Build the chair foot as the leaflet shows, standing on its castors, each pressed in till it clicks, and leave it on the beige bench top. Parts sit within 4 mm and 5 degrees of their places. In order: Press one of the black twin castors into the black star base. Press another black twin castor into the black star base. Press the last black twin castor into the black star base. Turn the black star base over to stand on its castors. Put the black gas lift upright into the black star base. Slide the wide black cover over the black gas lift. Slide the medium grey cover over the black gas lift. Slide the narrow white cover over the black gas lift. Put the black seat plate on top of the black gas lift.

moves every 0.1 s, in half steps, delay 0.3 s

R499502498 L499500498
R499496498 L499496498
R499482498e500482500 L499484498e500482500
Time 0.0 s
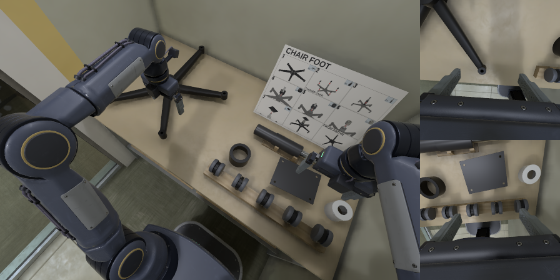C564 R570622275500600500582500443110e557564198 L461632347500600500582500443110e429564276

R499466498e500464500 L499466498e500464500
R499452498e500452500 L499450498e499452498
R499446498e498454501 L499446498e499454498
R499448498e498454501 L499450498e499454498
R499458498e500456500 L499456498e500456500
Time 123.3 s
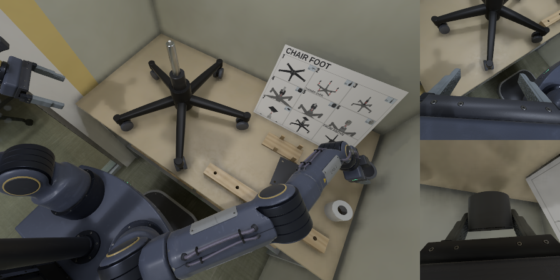C564 R637663297579562496504501600073e534599255 L380614347559579519531500405110e309568267

R424430540501476502500
R411440546501474502500
R406446548500476500500
R403450547500476500500
R405452547500478500500
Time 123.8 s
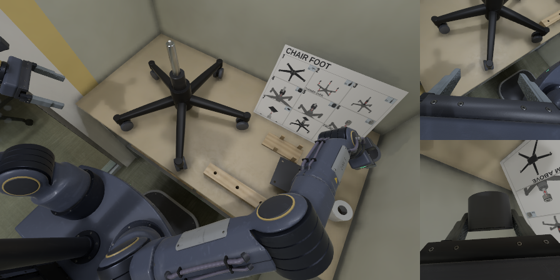C564 R622640305578562514482500598073e528576245 L380614347559579519531500405110e309567267

R403452547501476502500
R402452550501476502500
R405452547500476500500
R403452547498476501500e470468479
R405452547498478501500e472474480
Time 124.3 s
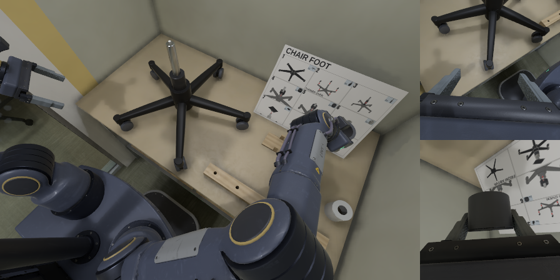C564 R598627317573561530462500592073e518560240 L379614347559579519531500405110e309567267

R403452547500478500500
R405454547500478500500
R403450547501476502500
R404452545501476502500
R404452545500476500500
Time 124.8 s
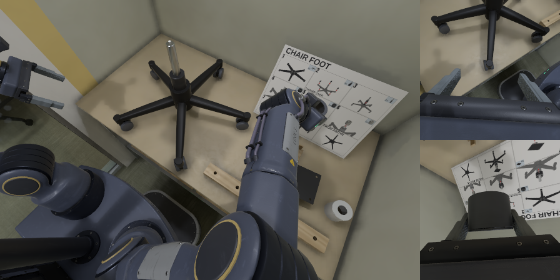C564 R573614330566561544444501583073e509552236 L379614347559579519531500405110e309568267

R404452545500476500500
R404452545500476500500
R406452544500478500500
R402450546500478500500
R402452546500476500500
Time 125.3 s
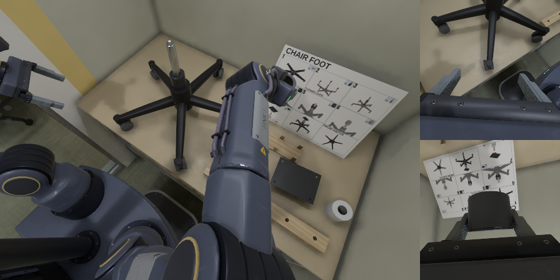C564 R548601342555562557428500569073e503547234 L379614347559579519531500405110e309568267

R404454545500476500500
R404456545501476502500e500502522
R402458546501478502500e502504528
R400464547500478500500
R396470547500478500500
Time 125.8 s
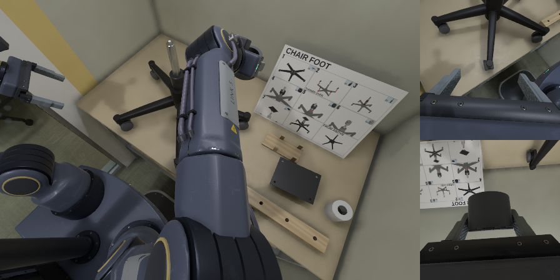C564 R523588354542562567415501553073e500545236 L379614347559579519531500405110e309568267

R396480547500486500500
R398486546
R396496547
R399502545
R407506541
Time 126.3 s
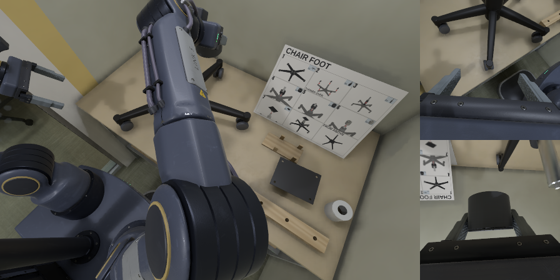C564 R496580366530562572408500538073e498546246 L379614347559579519532500405110e309567267

R421508534
R440508527
R460506518
R478502509
hold
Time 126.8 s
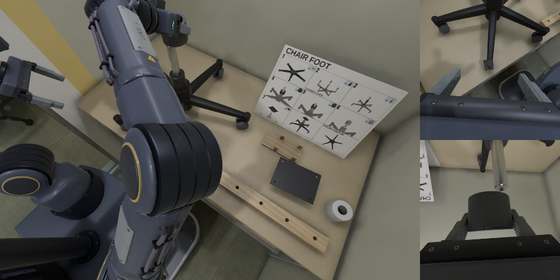C564 R473581376530562572408501538073e489548262 L379614347559579519532500405110e309567267

hold
hold
hold
R502520499
R500542500503500501500e511508504
R500568500
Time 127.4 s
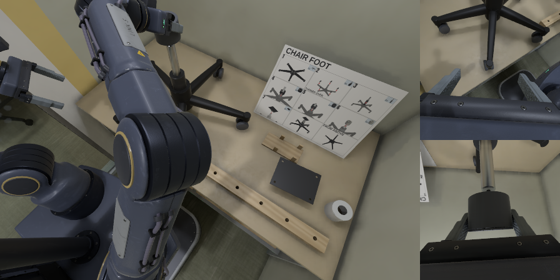C564 R469581378530562572408500538073e486549266 L379614347559579519531500405110e309567267

R500580500
R502592499
R501594497
R501586497
R499570498
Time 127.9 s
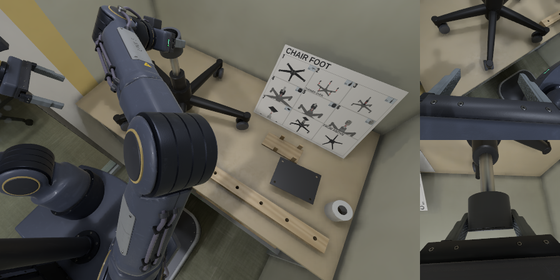C564 R469595379530561573408500538073e488551267 L379614347559579519531500405110e308568267

R499552498
R501538497
R499532498
R502534499
R501544497e505514515
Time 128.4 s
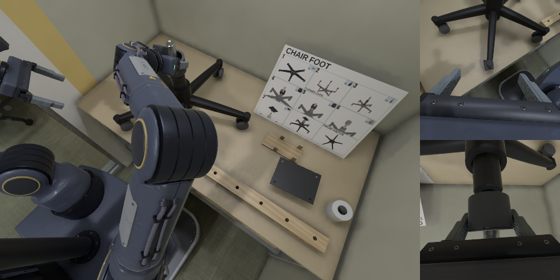C564 R469613379530561573408500538073e488553271 L379614347559579519531500405110e309568267

R501554497
R499552498
R500546500
R499538498
R501528497
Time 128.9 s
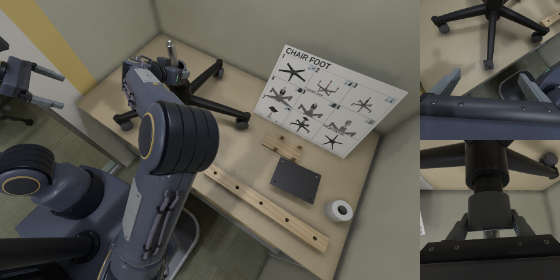C564 R469624379530561573408500538073e488556274 L379614347559579519531500405110e309568267

R501518497
hold
hold
R500502500500500500520
hold
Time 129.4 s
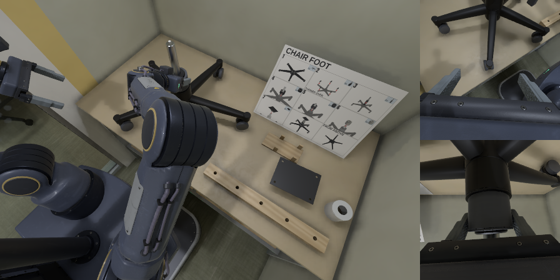C564 R469631379530561573408500538073e488559277 L379614347559579519531500405110e309568267

hold
hold
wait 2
R499500494
R490494471
R480488445
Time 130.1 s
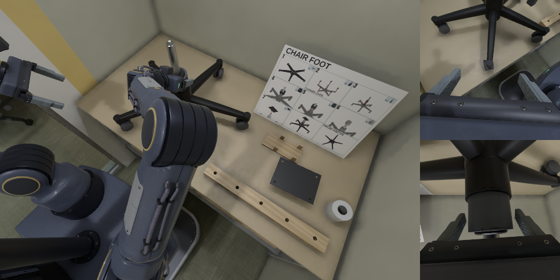C564 R469631379530561573408500538093e488559278 L379614347559579519531500405110e309568267

R468484422500502500500
R466482408500506500495e492462453
R479482399500512500500
R504486398500518500500
R543500410498522501500
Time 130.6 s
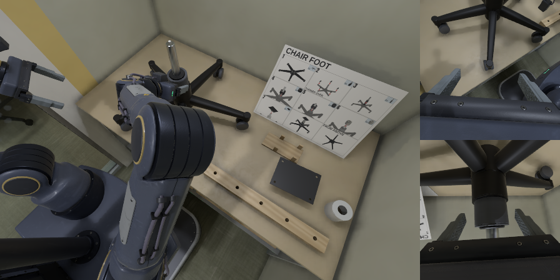C564 R464629367531561573408500539093e487554272 L379614347559579519531499405110e308568267

R578512422497522499500
R598520432497520499500
R601522433500520500500
R599520434500520500500
R599520434500520500500
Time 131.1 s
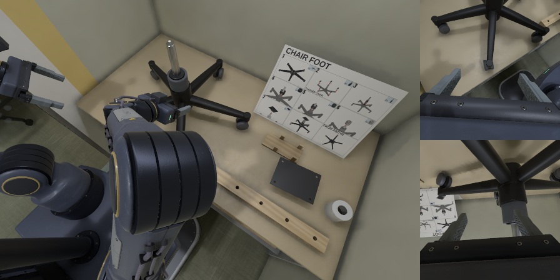C564 R473627344542561567415500553088e488546258 L379614347559579519531499405110e308567267

R597518435500520500500
R599520434500522500500
R599520434500522500500
R597520435498520501500
R598520432497520499500
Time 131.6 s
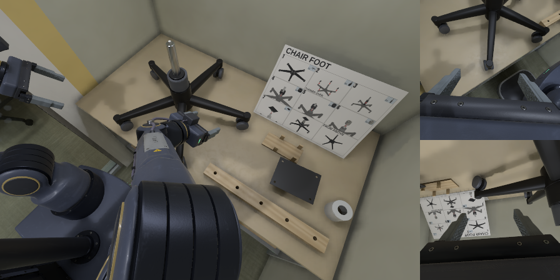C564 R498632327553561559426500567088e492543243 L379614347559579519531500405110e308568267

R596520433499520498500
R598520432500520500500
R601520433500520500500
R599518434500520500500
R595520435500520500500
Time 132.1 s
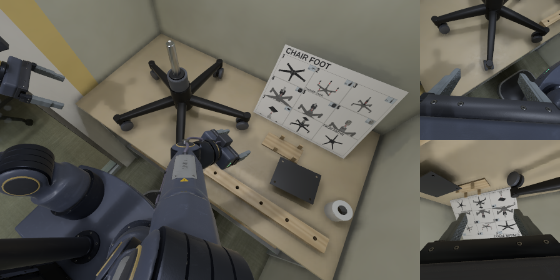C564 R523637310562562548439500579088e495542232 L379614347559579519531500405110e308568267

R596520433500520500500
R598520432499520498500
R596518433499520498500
R593518435500520500500e523514489
R596520433500520500500
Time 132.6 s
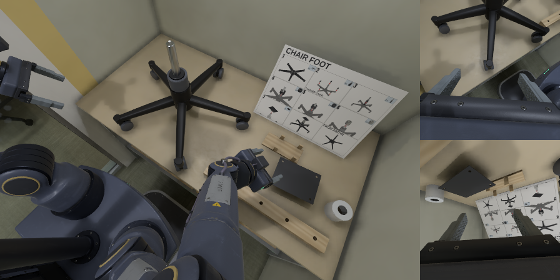C564 R549641293570562536454500589088e497543226 L379614347559579519531500405110e308568267

R598522432500520500500
R593522435500520500500
R593524435500520500500
R591534440500516500500
R585550447500514500500
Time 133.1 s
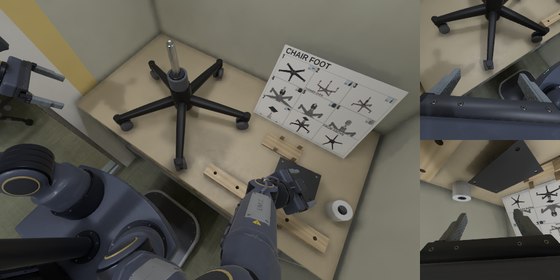C564 R573646276575562523470500595088e503547224 L379614347559579519531500405110e308567267

R571562459
R555568471
R536558482
R525546488
R513524494
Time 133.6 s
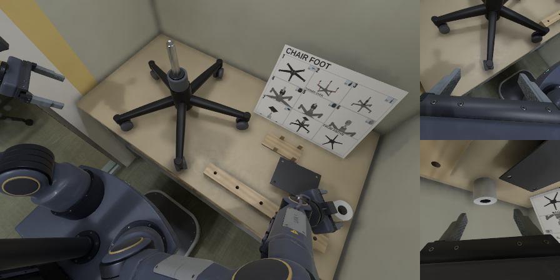C564 R595658263577562514481500598088e515556225 L380614347559579519531500405110e308568267

hold
hold
hold
hold
hold
R499502503
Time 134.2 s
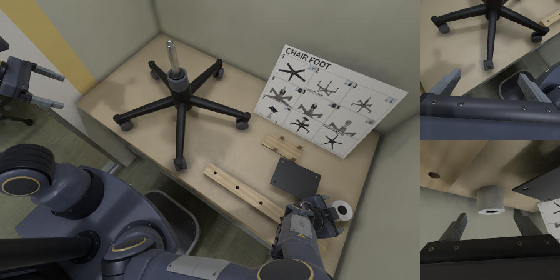C564 R599665261577562515481500598088e522564224 L379614347559579519531500405110e309567267

hold
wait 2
R517516503
R537532507
R551542508
R551540508
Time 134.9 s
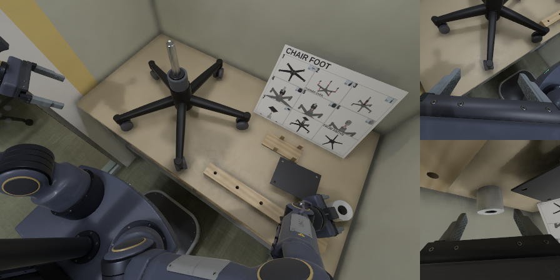C564 R600665261577562515481500598088e522564225 L379614347559579519531500405110e309567267

R543536506
R533528504
R519516502
hold
hold
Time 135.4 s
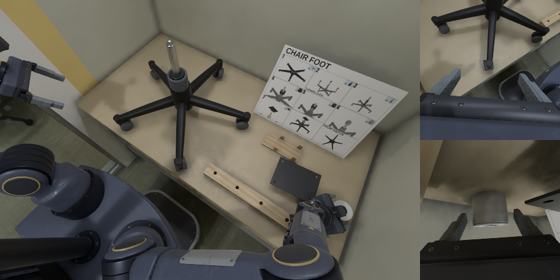C564 R611675263577562515481500598088e529574228 L380614347559579519531500405110e308567267

R499500498500500500460
R499502498500500500460
R499502498500500500460
hold
R498500501500500500460
R500500500500500500460
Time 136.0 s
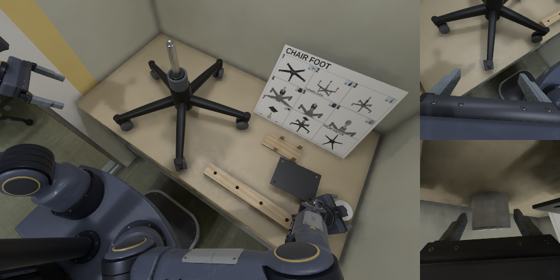C564 R613676263577562515481500598084e531576229 L379614347559579519531500405110e309567267

R500500500500500500490
R500502500500500500490
R498502501500500500490
hold
hold
hold
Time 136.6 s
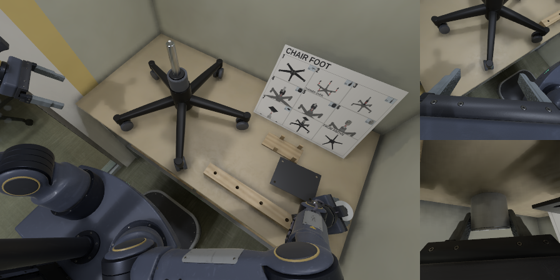C564 R613676263577562515481500598064e531576229 L379614347559579519531500405110e309567267

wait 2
R500472500
R498438501
R490408507500490500500
R481398516500478500500e449432465
R468394527500472500500e445436451
R455398535500470500500e441438457
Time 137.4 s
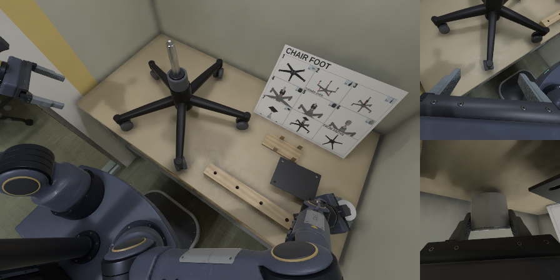C564 R613670264577562515481500598064e528572229 L380614347559579519531500405110e309567267

R440412550500470500500e441444475
R428428562500470500500e443450488
R418440569500472500500e444454499
R416446570500472500500e444458503
R413448572500472500500e442460508
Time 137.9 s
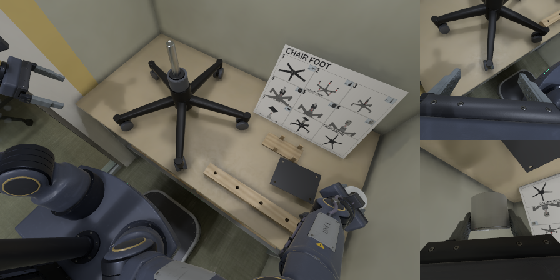C564 R603644271572562531460501591064e514555221 L379614347559579519531500405110e309567267

R415450568501472502500
R419452566501474502500
R423454562500476500500
R424456559500476500500
R423454562500474500500
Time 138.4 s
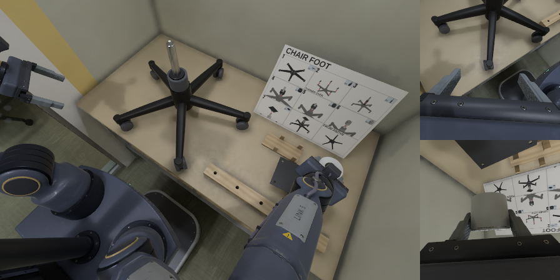C564 R582629289562562548438501578064e499544222 L379614347559579519532500405110e309567267

R422454563500474500500
R417452567500474500500
R414448569500474500500
R412446570500472500500
R412448570501472502500e464490504
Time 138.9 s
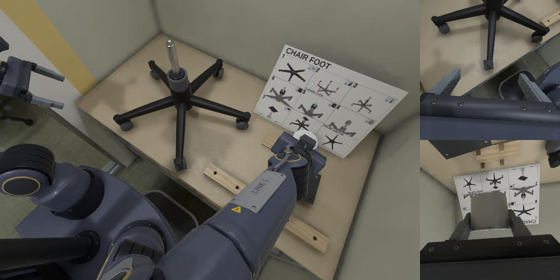C564 R562617305550562561422501563064e485538225 L379614347559579519532500405110e309567267

R410448571501472502500e460490513
R408446572500470500500e453490523
R409446569500470500500e451492528
R411446568502472499500e450494534
R411446568502472499500e458496532
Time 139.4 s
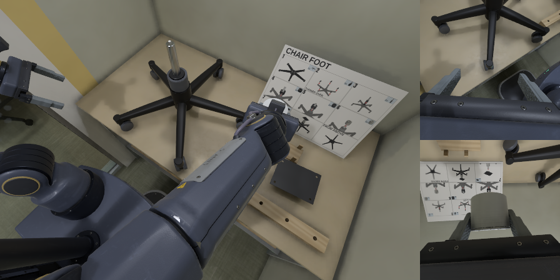C564 R540604323534562571410500543064e475535226 L379614347559579519531500405110e309567267

R411448568500472500500
R410452566500472500500
R406454568500470500500
R408462567501472502500
R405468571501476502500
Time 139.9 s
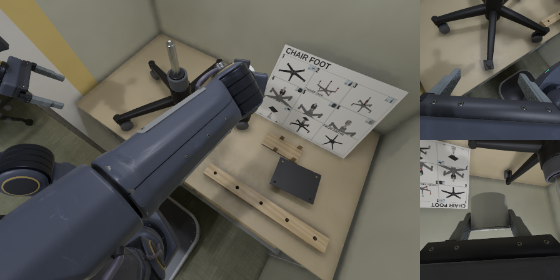C564 R517589340515562577402501519064e464534234 L379614347559579519532500405110e309567267

R410480571502486499500
R408488572502494499500
R408496572
R411502568
R421506561
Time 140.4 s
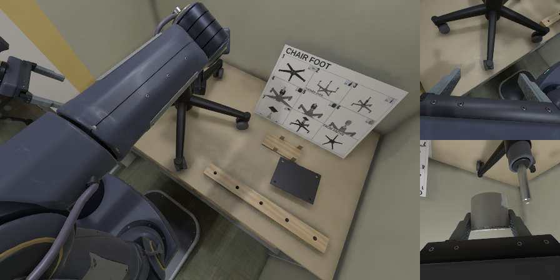C564 R493580358498563578400500498064e457535244 L379614347559579519532500405110e309567267

R436506551
R452506539
R469504524
hold
hold
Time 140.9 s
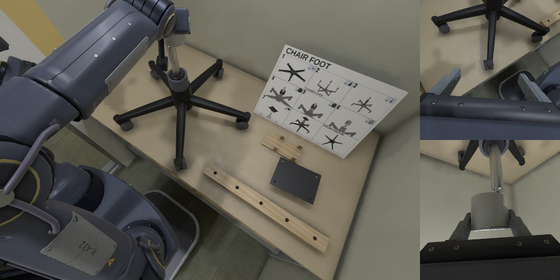C564 R471580375498562578400500497064e445540256 L379614347559579519532500405110e309567267

R501502497
hold
hold
hold
R503502496
R505502496
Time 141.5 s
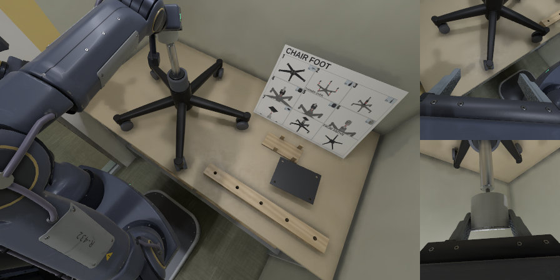C564 R467580379498562578400500497064e442541259 L379614347559579519531500405110e309567267

hold
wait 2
R500518500
R499538503501500502500
R499556503
R502562499
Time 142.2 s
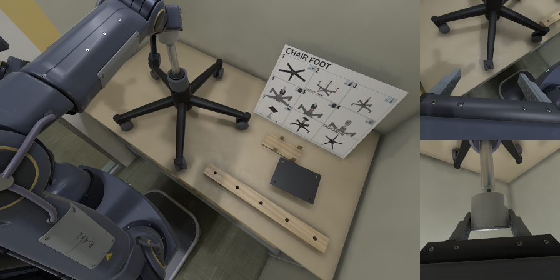C564 R468581378498562578400500497064e443541259 L379614347559579519531500405110e309567267

R501556497
R501546497
R501536497
R499534498
R501538497
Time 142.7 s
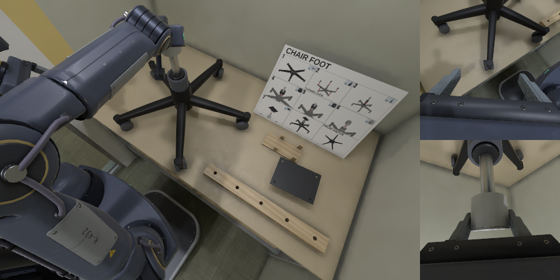C564 R467593379498562579400500497064e444542260 L379614347559579519531500405110e309567267

R499542498
R502554499
R502562499
R501560497
R501548497
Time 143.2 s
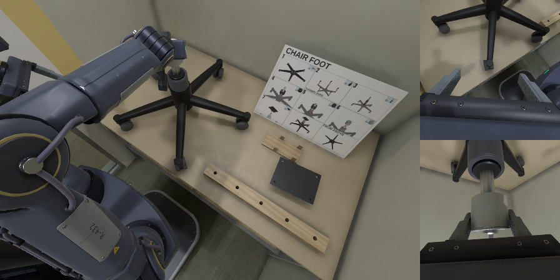C564 R467603379498562579400500497064e446542262 L379614347559579519531500405110e309567267

R499534498
R501528497
R501516497
hold
hold
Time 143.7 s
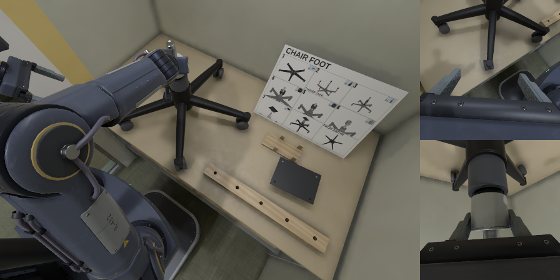C564 R467615379498562579400500497064e452543265 L379614347559579519531500405110e308567267

R499502498500500500520
hold
hold
R502502499
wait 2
R499500494
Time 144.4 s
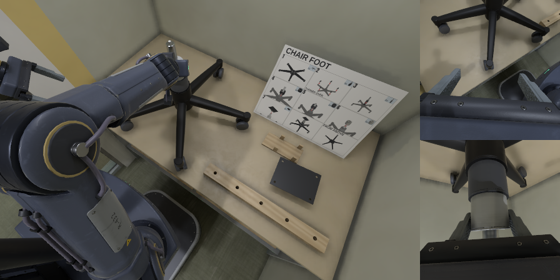C564 R467617379498562579400500497068e453543266 L379614347559579519531500405110e309567267

R501496470
R503490443
R504482418501504502500
R505480402499508507460
R513482391498518514460
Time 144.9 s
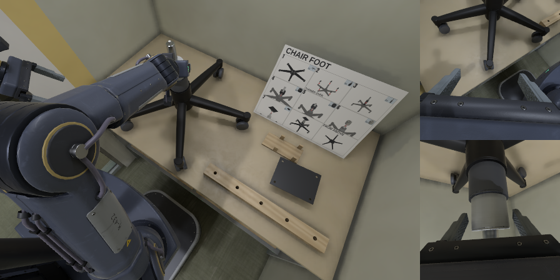C564 R467617377498562578400500497084e454542264 L379614347559579519531499405110e308567267

R528490393499526521460
R551504404499530525500
R574516415500532527472
R586524425500532527500
R588528426499532525500
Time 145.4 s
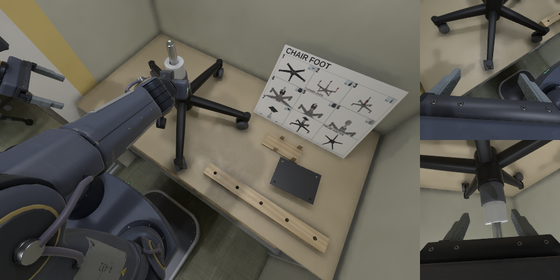C564 R470612352501562579401491508071e456535241 L379614347559579519531499405110e308567267

R589530423499532525500
R587528424501532524500
R586528426502530523500
R586528426502530523500
R586528426502530523500
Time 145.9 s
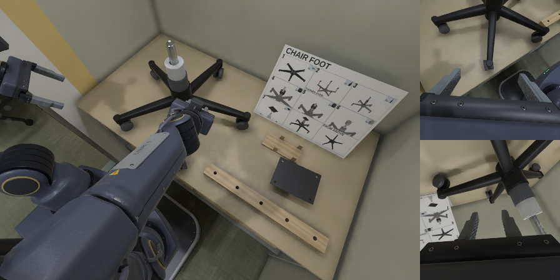C564 R491617332508563577412469535043e470534226 L379614347559579519531499405110e308567267

R585528427502532523500
R585528427502532523500
R586528426505532524500
R586526426505530524500
R588528426505532524500
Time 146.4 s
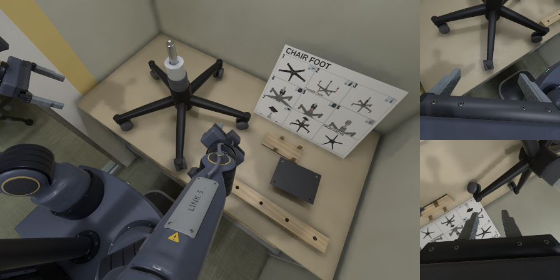C564 R513623313516563576433451555043e480537212 L379614347559579519531500405110e308567267

R588528426504532522500
R585528427506530522500
R585526427506530522500
R586528425507532523500
R585532427507532523500
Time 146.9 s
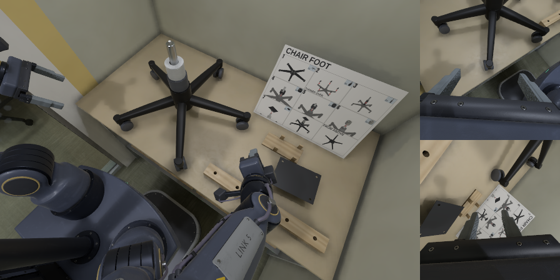C564 R535630293523564573463436568043e480537214 L379614347559579519531500405110e308567267

R585540432508534525500
R575560448510536524500e574546586
R563582465511538526500e584558581
R542592486509536522500e577562567
R524586499509530518500e562556550
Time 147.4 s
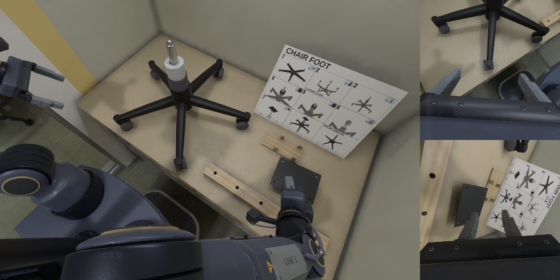C564 R557637275529565570497428569043e489540235 L379614347559579519532500405110e308567267

R508568507506520513500
R504550507504514509500
R503526505
R501512502
hold
